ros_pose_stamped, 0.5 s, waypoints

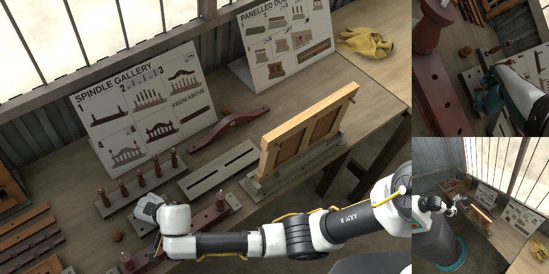R 516 -385 30, -12 -23 -97, 87 -50 1, 12, tips 18 28 106, 18 67 108, 6 43 75, -10 40 66, -22 39 59. Base. Camera 392 51 1051, -4 -57 -82, -100 8 0
pose: {position: {x: 0.5158, y: -0.3847, z: 0.0297}, orientation: {x: 0.858, y: 0.497, z: -0.112, w: 0.069}}
gripper: {position: 0.0120}
thumb: {thumb_x: 0.0175, thumb_y: 0.0280, thumb_z: 0.1062}
index: {index_x: 0.0175, index_y: 0.0666, index_z: 0.1078}
middle: {middle_x: 0.0065, middle_y: 0.0434, middle_z: 0.0745}
ring: {ring_x: -0.0096, ring_y: 0.0400, ring_z: 0.0656}
little: {little_x: -0.0216, little_y: 0.0392, little_z: 0.0592}
base: {forward: 0.0000, left: 0.0000, turn_left: 0.000}

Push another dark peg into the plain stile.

pose: {position: {x: 0.5156, y: -0.3848, z: 0.0297}, orientation: {x: 0.858, y: 0.497, z: -0.112, w: 0.069}}
gripper: {position: 0.0026}
thumb: {thumb_x: 0.0175, thumb_y: 0.0330, thumb_z: 0.1062}
index: {index_x: 0.0188, index_y: 0.0571, index_z: 0.1079}
middle: {middle_x: 0.0065, middle_y: 0.0434, middle_z: 0.0747}
little: {little_x: -0.0215, little_y: 0.0392, little_z: 0.0592}
base: {forward: 0.0001, left: 0.0001, turn_left: 0.000}
